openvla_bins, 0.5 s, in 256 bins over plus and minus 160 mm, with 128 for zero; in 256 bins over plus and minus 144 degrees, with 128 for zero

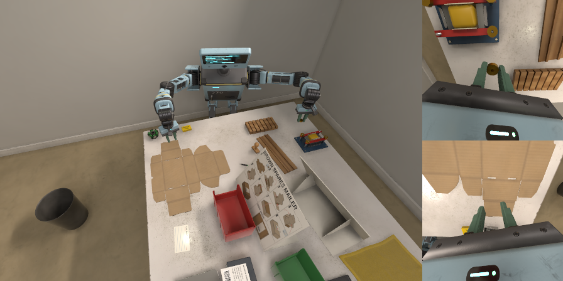R -251 -9 1283, 3 66 75, -86 39 -31, 34. L 612 -139 1363, 3 66 75, -100 0 3, 25. Base. Camera 1107, -3 -66 -75

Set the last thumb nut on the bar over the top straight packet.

128 128 128 128 128 128 80 128 128 128 128 128 128 0 126 142 128
